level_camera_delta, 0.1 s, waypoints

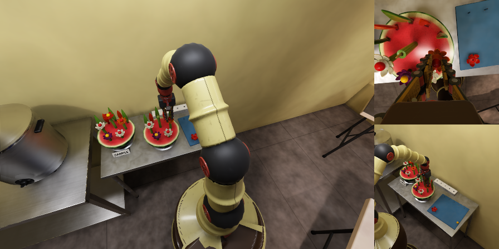R -112 760 620, 0 100 0, 97 0 25, 18. Camera 982, 0 80 59, 100 0 0

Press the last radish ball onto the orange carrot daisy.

R501512500500500500482
